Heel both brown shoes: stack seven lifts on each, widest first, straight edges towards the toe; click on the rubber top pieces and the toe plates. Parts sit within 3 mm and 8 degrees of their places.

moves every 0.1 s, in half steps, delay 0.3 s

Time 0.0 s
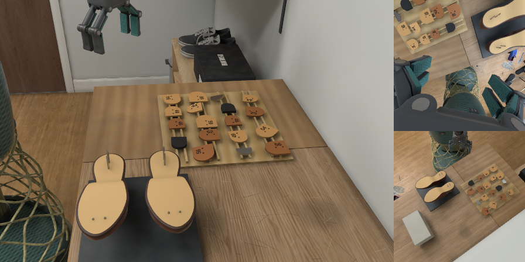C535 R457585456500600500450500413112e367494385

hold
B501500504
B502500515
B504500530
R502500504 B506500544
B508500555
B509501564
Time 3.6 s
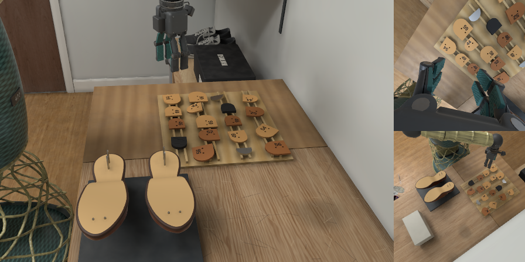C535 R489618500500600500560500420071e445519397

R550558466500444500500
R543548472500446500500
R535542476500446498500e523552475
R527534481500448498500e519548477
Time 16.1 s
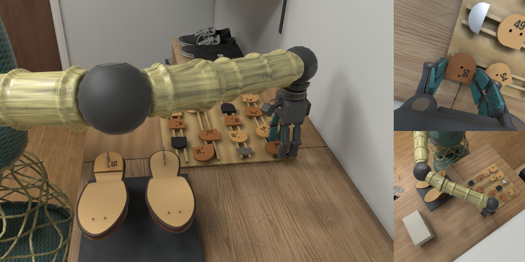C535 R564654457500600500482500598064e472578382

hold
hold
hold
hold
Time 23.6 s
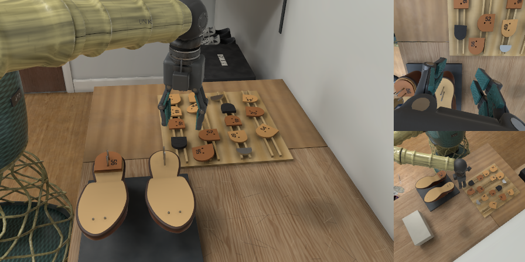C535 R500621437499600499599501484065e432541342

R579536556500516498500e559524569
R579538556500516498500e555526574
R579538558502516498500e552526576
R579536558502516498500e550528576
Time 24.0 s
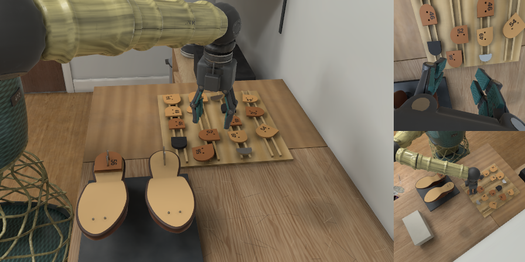C535 R518629450499600500596501472065e446543358

R577536555500516498500e548532576
R570534551500516498500e541534572
R564530545500518496500e535532566
R556526539500518496500
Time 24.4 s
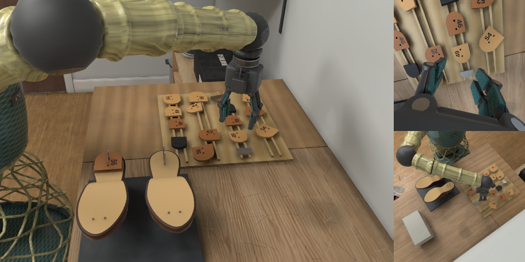C535 R535637462499600500592501460065e459549376

R548522534500516498500
R539520526500516498500
R533514521500516498500
R523508515500512498500
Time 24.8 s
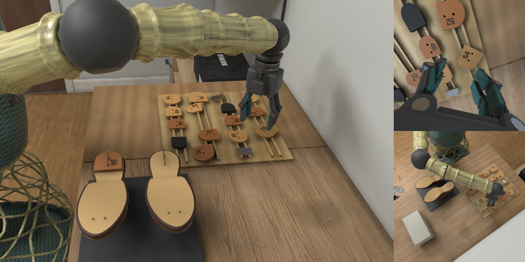C535 R550644473499600500586501448065e467556391

R512506509500508498500
R506502506
R502500502500502500500
hold
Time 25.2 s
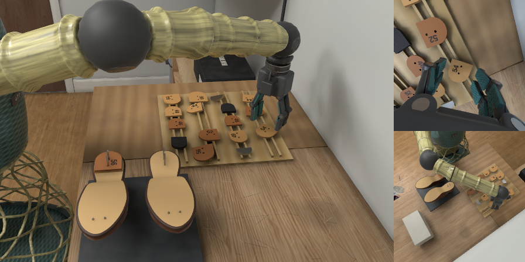C535 R557647478499600500579500439065e471560400

R500500500
hold
R500504500
R498512500
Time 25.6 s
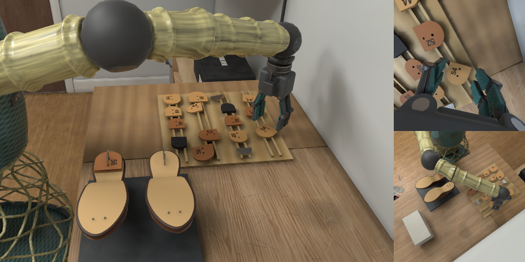C535 R558648478500600500578500438065e471560401

R498520500
R498524498e506516496
R500524498
R500518500
R500508502
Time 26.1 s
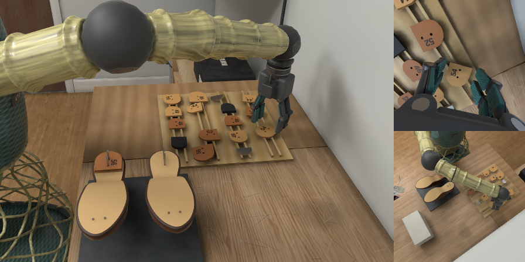C535 R558650478500600500578500438065e471561401

hold
R500500500500500500478
hold
hold
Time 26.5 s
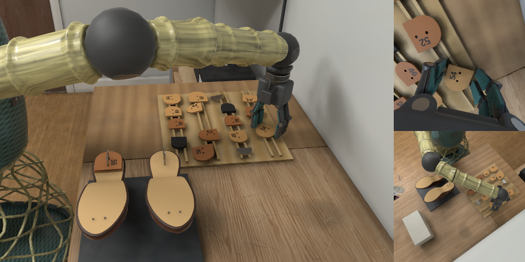C535 R558654478500600500578500438065e472564401

hold
hold
hold
R500492500
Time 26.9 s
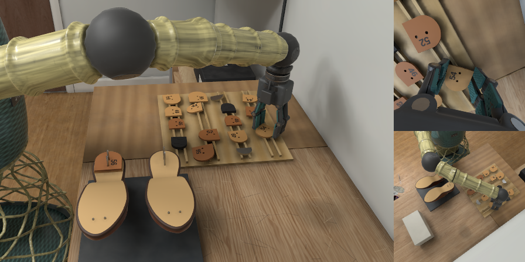C535 R558654478500600500578500438053e472564401

R498480498
R492466494500502498500
R481458487500508500500
R461456472500522500500e476458457
R442458457500536500500e465448438
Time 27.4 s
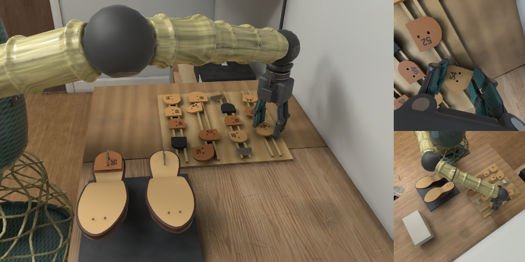C535 R558651478500600500578500437053e472563401

R427458447500546502500
R419460442500554502500
R417460440500556502500e441432433
R415460438500556502500e439438433
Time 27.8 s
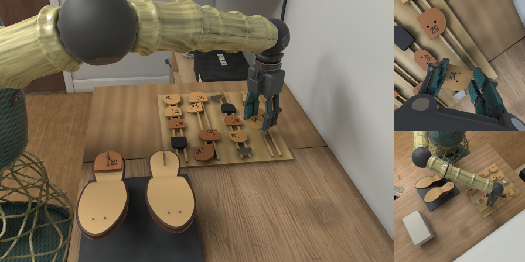C535 R548642470501600500564499423053e466553392

R417462438500556502500e435440439
R417462440500556502500e429440443
R417460442500556502500e425442447
R417460440498556502500e424444449
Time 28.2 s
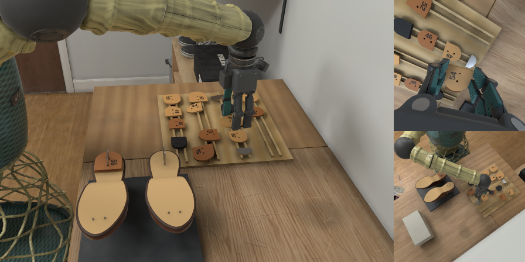C535 R529634458501600500526500404053e453538377

R417462438498558502500e420448452
R415464438500558502500e414450454
R413470438500556502500e412456454
R413476438500556502500e412460456
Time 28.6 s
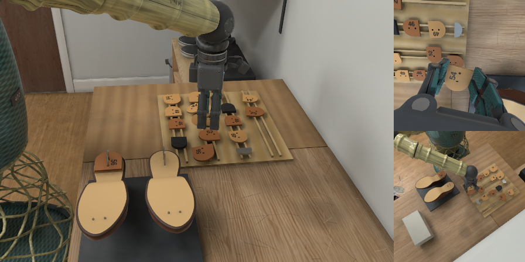C535 R511625445501600500484500401053e436525365

R413486436500556504500e410464458
R413494436498556502500e410470462
R415498438498556502500e410474466
R419498442498556502500e413474472
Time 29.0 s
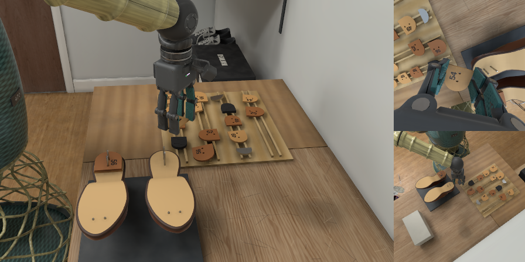C535 R492620431501600501444501417053e416515354

R427498447498556502500e419476480
R436500453498556502500e423476490
R446502460500552502500e434478497
R454502466500544500500e444480501
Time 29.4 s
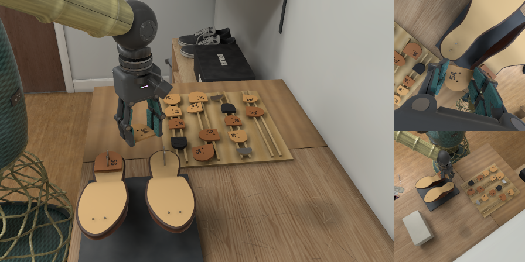C535 R473619418501600500415501448053e396509346

R465504472498530500500e458488498
R473506479498516502500
R483508489
R492506496
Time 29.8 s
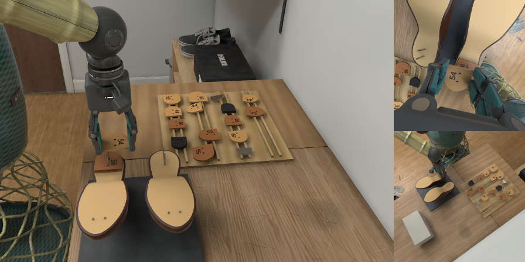C535 R461620409501600500401501483053e378504344

hold
R500500500
hold
R500500500
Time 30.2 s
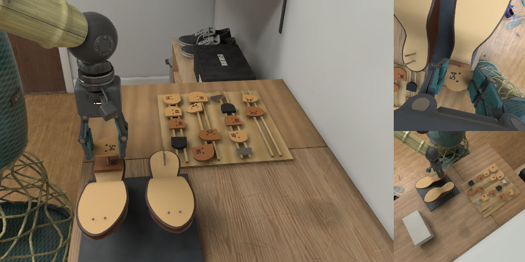C535 R459621408500600500401500485053e377504344

hold
R500502502
R500506504500502500500
R500506504
R500506504
R500508502
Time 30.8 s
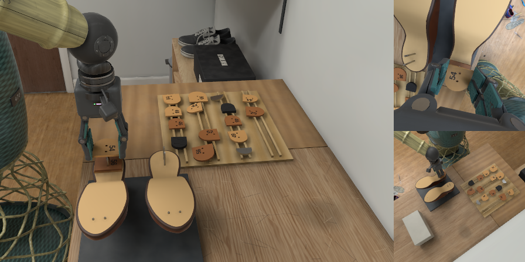C535 R459622408500600500401500486053e377504344

R500510500
R500510500
R498508502
R498504502
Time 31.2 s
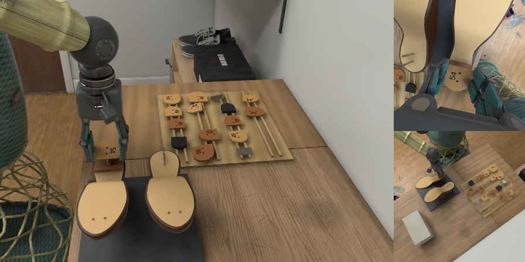C535 R459624408500600500401500486053e379503345

hold
R500500500
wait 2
R500504500e504504496
R500512500e508504496
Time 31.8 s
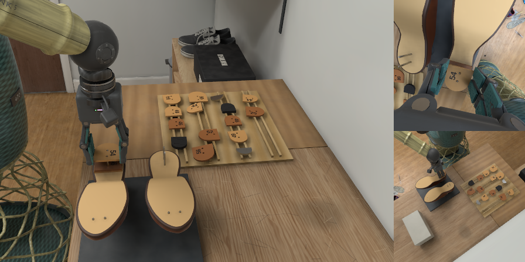C535 R459625408500600500401500486053e379503345

R500518502e510502498
R500520502
R500516502
R500510500500500498500
hold
